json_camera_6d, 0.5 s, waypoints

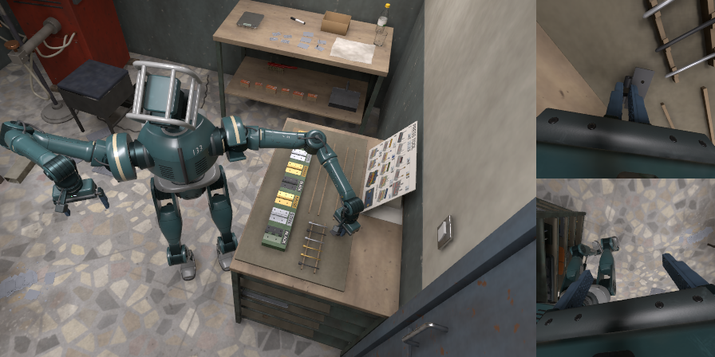R -598 98 1106, -5 61 79, -96 19 -21, 110. L 319 232 1455, -5 60 80, -53 -69 49, 10. Base. Camera 1317, 5 -61 -79
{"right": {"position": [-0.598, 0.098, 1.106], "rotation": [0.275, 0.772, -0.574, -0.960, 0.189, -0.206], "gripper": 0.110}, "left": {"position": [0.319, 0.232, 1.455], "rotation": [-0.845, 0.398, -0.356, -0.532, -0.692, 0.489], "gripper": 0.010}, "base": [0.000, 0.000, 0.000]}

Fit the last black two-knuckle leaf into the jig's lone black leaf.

{"right": {"position": [-0.599, 0.098, 1.106], "rotation": [0.275, 0.771, -0.574, -0.960, 0.189, -0.206], "gripper": 0.110}, "left": {"position": [0.254, 0.209, 1.416], "rotation": [-0.471, 0.688, -0.553, -0.881, -0.401, 0.251], "gripper": 0.000}, "base": [0.000, 0.000, 0.000]}
